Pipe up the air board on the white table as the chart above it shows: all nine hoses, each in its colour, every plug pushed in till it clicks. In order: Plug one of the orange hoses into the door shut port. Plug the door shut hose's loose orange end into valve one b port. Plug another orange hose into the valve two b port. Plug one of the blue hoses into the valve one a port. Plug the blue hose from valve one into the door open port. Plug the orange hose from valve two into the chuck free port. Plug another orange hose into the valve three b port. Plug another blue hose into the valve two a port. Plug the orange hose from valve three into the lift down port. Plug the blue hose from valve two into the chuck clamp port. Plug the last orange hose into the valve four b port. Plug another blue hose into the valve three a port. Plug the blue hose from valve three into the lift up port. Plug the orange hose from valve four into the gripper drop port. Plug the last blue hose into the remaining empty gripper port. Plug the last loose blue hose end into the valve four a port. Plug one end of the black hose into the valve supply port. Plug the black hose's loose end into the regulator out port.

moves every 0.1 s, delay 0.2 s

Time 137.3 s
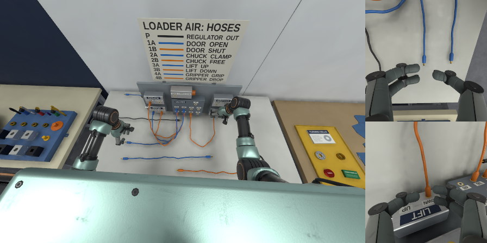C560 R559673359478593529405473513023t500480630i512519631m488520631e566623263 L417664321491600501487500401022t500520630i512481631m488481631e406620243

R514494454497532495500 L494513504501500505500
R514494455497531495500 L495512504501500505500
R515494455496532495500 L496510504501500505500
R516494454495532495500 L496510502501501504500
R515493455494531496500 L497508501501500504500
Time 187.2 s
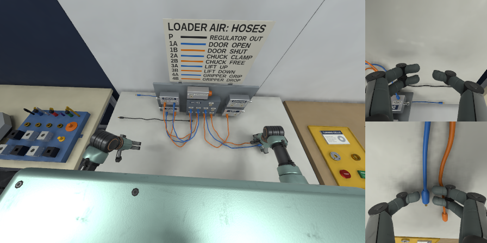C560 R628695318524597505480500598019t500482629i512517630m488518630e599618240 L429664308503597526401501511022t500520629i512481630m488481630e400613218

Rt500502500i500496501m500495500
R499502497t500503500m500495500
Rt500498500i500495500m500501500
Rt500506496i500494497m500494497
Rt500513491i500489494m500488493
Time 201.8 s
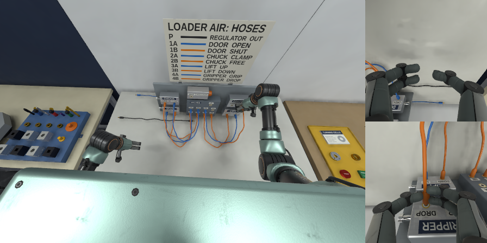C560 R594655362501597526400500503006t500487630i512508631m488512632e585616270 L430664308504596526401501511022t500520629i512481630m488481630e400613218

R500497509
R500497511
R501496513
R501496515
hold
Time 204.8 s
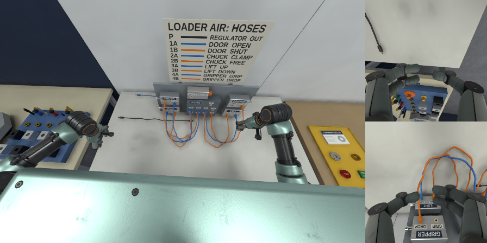C560 R586649324501597525400500503022t500480629i512519630m488519630e597619236 L390654314475596511496510401022t500520629i512481630m488481630e369583239

R490502457 L473491503502467501500
R493501471 L475492503502471501500
R496500483 L477493502502476501500
R499499492 L480494502501484501500
L485495502501491500500
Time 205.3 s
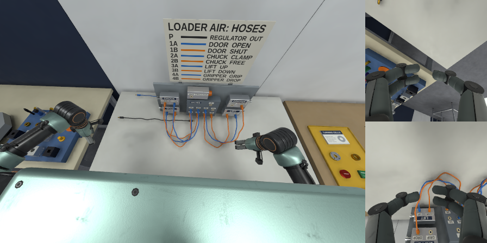C560 R580650301501597525400500503022t500480629i512519630m488519630e607609214 L377651316471596499552514416022t500520629i512481630m488481630e367578244

hold
L498498499
hold
hold
hold
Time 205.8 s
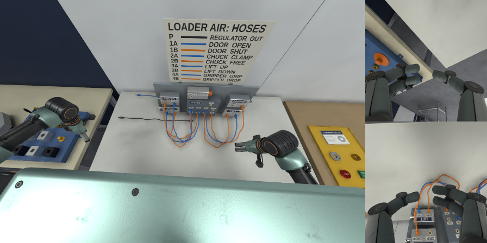C560 R579650299500597524400500503022t500480629i512519630m488519630e609607212 L370649317472596495565516426022t500520629i512481630m488481630e365572246

R500500499
hold
hold
L501498498
hold
hold
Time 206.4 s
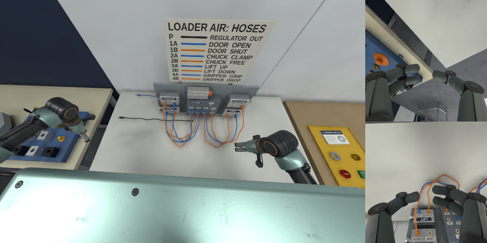C560 R579650299500597524400500503022t500480629i512519630m488519630e609608212 L370649317471596495565516426022t500520629i512481630m488481630e365572246

B499500499
B499503494
B497507484
R500499498 B496513472
B494518461
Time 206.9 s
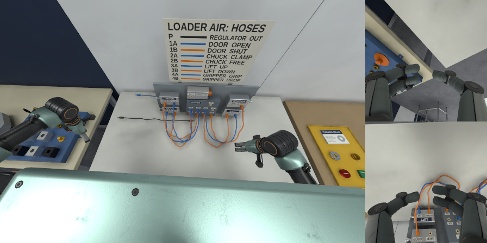C560 R579650299500597524400500503022t500480629i512519630m488519630e609608212 L370649317471596495565516426022t500520629i512481630m488481630e364571246

B492524450
B491528442
B490532434
B490535426
B489537422
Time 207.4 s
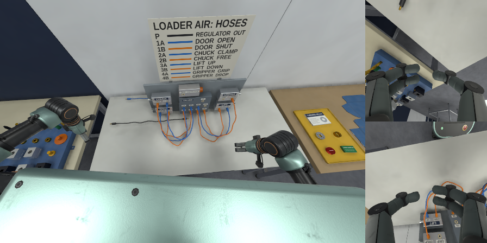C560 R579650298500597524400500503022t500480629i512519630m488519630e609607212 L370649317471596495565516426022t500520629i512481630m488481630e364571246

L500500500 B489538419
B489538419
B489538417
B490537422
B490535426
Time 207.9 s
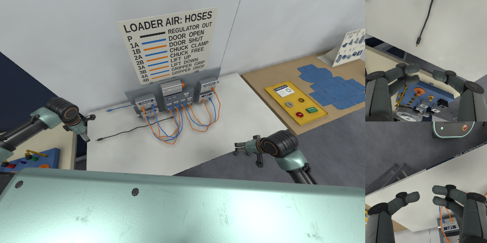C560 R579650299500597524400500503022t500480629i512519630m488519630e609607212 L371649317471596495565516426022t500520629i512481630m488481630e365572246

B490533431
B491528439
B493524449
B494520457
B495514469
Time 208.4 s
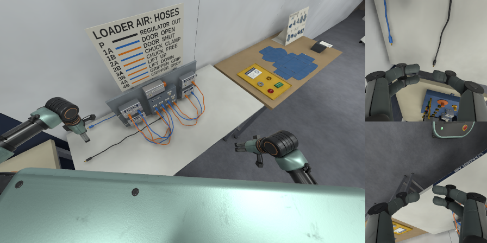C560 R579650299500597524400500503022t500480629i512519630m488519630e610607212 L371649317472596495565516426022t500520629i512481630m488481630e366572246

B497508480
hold
hold
hold
hold
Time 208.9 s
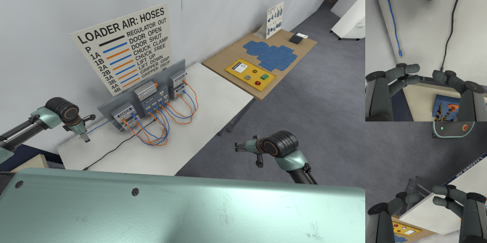C560 R580650299501597524400500503022t500480629i512519630m488519630e610607212 L371649317472596495565516426022t500520629i512481630m488481630e365572246

hold
hold
R500500499 L500500499
R501504499e500504500 L501503499e500505500
R501511499e501511500 L501510499e500510500
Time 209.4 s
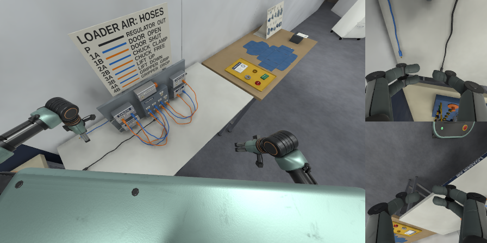C560 R579650299500597524400500503022t500480629i512519630m488519630e609607212 L371649317471596495565516426022t500520629i512481630m488481630e365572246

R501519499e500519500 L501518499e500519500
R500524499e496525498 L500524499e502529499
R500526499e495525498 L500526499e503532498
R500525499e496524498 L501525499e503530498
R500522499e499522499 L501521499e501524500
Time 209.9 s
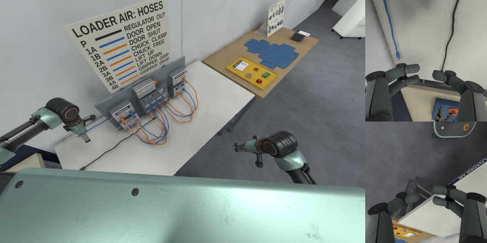C560 R579651299500597524400500503022t500480629i512519630m488519630e608608212 L370650317471596495565516426022t500520629i512481630m488481630e365574246

R501521499e501522500 L501520499e500521500
R501520499e501521500 L501519499e499520500
R500520499e500521500 L501520499e500521500
R500519499e501521500 L500519499e499520500
R500520499e501521500 L500520499e500521500
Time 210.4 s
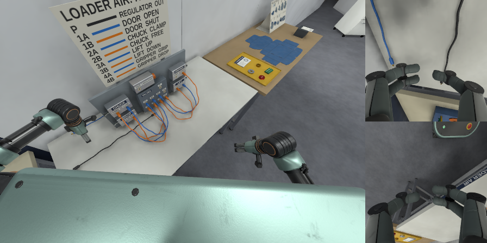C560 R579652299500597524400500503022t500480629i512519630m488519630e607609211 L371651317471596495565516426022t500520629i512481630m488481630e366576245

R501518499e503520501 L500517499e498516501
R501512499e507515503 L501511499e496506503
Re506507503 Le496500503
R500500499
L500499499
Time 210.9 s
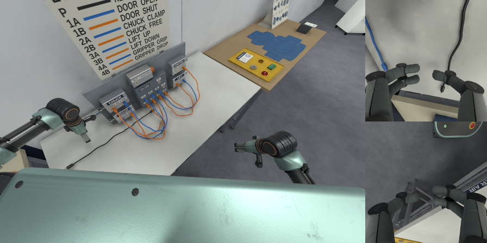C560 R579651299501597524400500503022t500480629i512519630m488519630e609608212 L371649317471596495565516426022t500520629i512481630m488481630e365573246

hold
hold
L494499502
L486499505
L473498510500499500500
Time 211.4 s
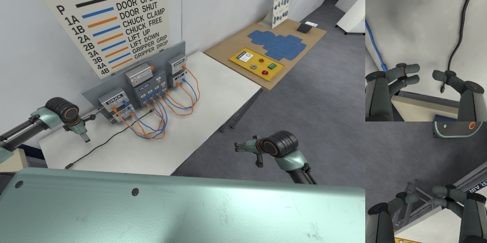C560 R579650299500597524400500503022t500480629i512519630m488519630e609608212 L371649317471596495565516426022t500520629i512481630m488481630e365572246

L461497514499498501500
L450496517500499501500
L446495517501501500500
L448495515
L458497512
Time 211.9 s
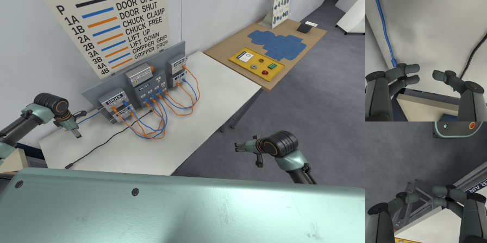C560 R579650299500597524400500503022t500480629i512519630m488519630e609608212 L355648323471596494566515427022t500520629i512481630m488481630e366577248

L473502508
L487505504
L495505501
L499501500
hold
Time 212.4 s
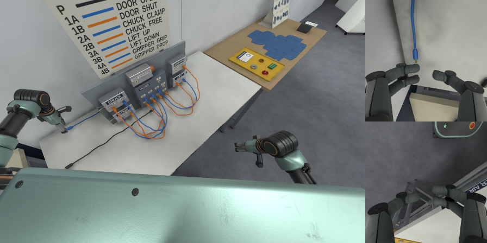C560 R579650298500597524400500503022t500480629i512519630m488519630e609608212 L336648329472596495566515426022t500520629i512481630m488481630e370583254

hold
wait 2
L500499499500503500500t500495500i500505500m500505500
L499500498499507501500
L499500496498514502500i500505500
L500500495497520502500t500497500i500505500m500505500
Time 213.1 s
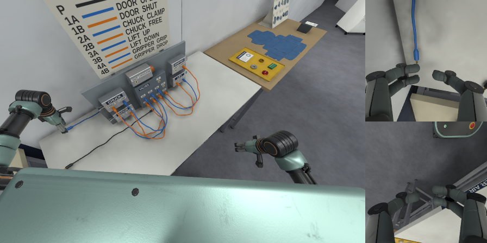C560 R579650298500597524400500503022t500480629i512519630m488519630e609608212 L336649329471596496564516425021t500519629i512482630m488481630e370583254

L500500495496527503500t500498500i500504500m500505500
L499501496496530504500t500497500
L497503498496532504500t500499499i500502499m500501499
L496503501496532504500t500494496i500506497m500505497
L494503505496532505500t500499499i500501499m500501499
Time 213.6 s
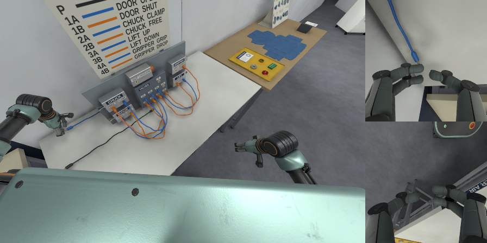C560 R579650299500597524400500503022t500480629i512519630m488519630e609608212 L335650328466594502531513406008t500514629i512488631m488489630e367577250

L491502507496531505500t500495497i500504498m500505498
L488502510497531506500t500502502i500498502m500498502
L486502511498532506500i500498502
L485501512498532506500
L485500512499531506500
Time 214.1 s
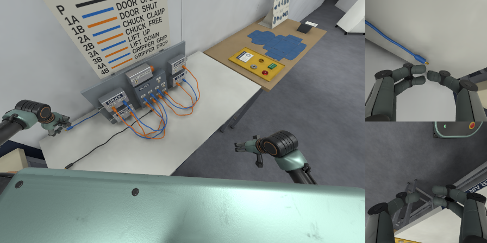C560 R579650299500597524400500503022t500480629i512519630m488519630e609608212 L331652331463591516474506404000t500509627i512492629m488492628e365572247

L487500510500526505500
L490500507501520504500
L493500504501514503500
L497501502501508502500
L499501500501504501500
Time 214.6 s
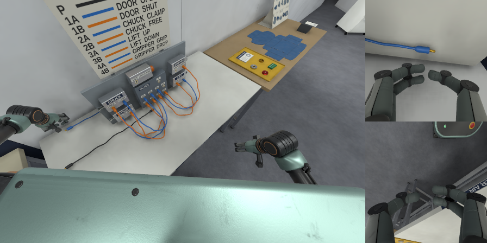C560 R579650299500597524400500503022t500480629i512519630m488519630e609608212 L324653337467588532431501427005t500512629i512490631m488490630e365572247

hold
L501499499500500500500
hold
hold
L499502500
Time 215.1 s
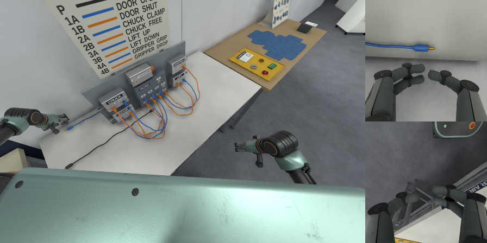C560 R579650299500597524400500503022t500480629i512519630m488519630e609608212 L323654338468588536426500433005t500512629i512490631m488490630e365573247

L499506501
L499512502
L498516502
L499517501
L500514500
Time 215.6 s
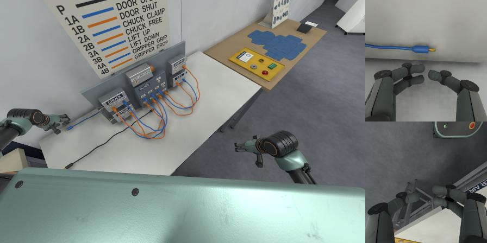C560 R579650299500597524400500503022t500480629i512519630m488519630e609608212 L322657339468588536426500433005t500512629i512490631m488490630e367578248

L501508499
L502505499
L502502497
L504502494
L507502490
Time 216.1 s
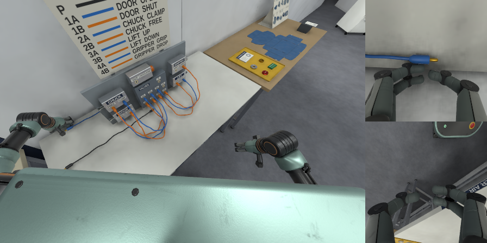C560 R579650299500597524400500503022t500480629i512519630m488519630e609608212 L322663339468588536426500433005t500512629i512490631m488490630e371586249

L510501488
L512500486
L513499486
L512499486
L511499488
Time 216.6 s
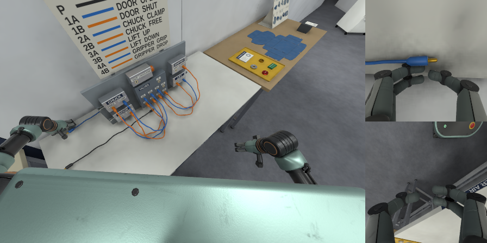C560 R579650299500597524400500503022t500480629i512519630m488519630e609608212 L326665335467588536426500433005t500512629i512490631m488490630e369582245

L508499491
L506499494
L503496497
L500493499
L498488501
